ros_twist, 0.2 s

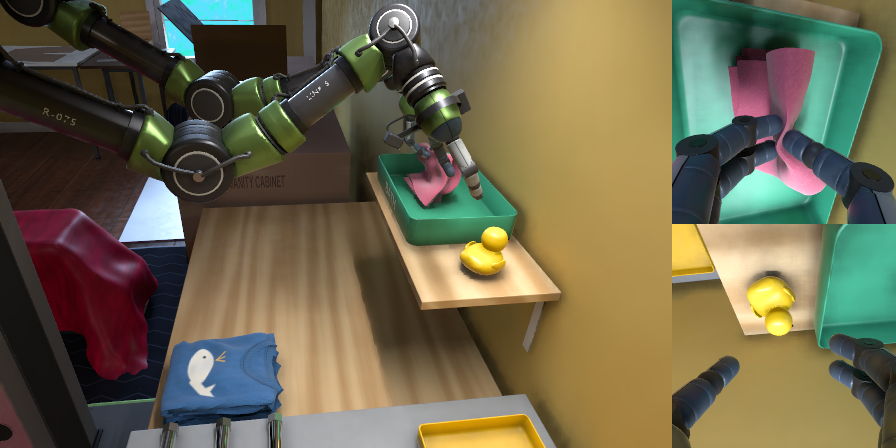R 817 -211 471, 50 0 -86, 0 100 0, 70, tips 0 -44 145, 12 43 147, -12 43 147. L 854 64 406, 29 0 -96, 96 2 29, 1, tips 0 7 143, 12 -10 145, -12 -11 145. Base. Camera 525 -840 776, 12 85 -51, 99 -13 2

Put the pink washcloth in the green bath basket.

right_twist: {linear: {x: 0.000, y: 0.000, z: 0.000}, angular: {x: 0.00, y: 0.00, z: 0.00}}
right_gripper: {position: 0.070}
right_thumb: {thumb_x: 0.000, thumb_y: 0.000, thumb_z: 0.000}
right_index: {index_x: 0.000, index_y: 0.000, index_z: 0.000}
right_middle: {middle_x: 0.000, middle_y: 0.000, middle_z: 0.000}
left_twist: {linear: {x: 0.013, y: 0.003, z: -0.016}, angular: {x: 0.00, y: 0.00, z: 0.00}}
left_gripper: {position: 0.000}
left_thumb: {thumb_x: 0.000, thumb_y: 0.000, thumb_z: 0.000}
left_index: {index_x: 0.000, index_y: 0.000, index_z: 0.000}
left_middle: {middle_x: 0.000, middle_y: 0.000, middle_z: 0.000}
cmd_vel: {linear: {x: 0.000, y: 0.000}, angular: {z: 0.00}}
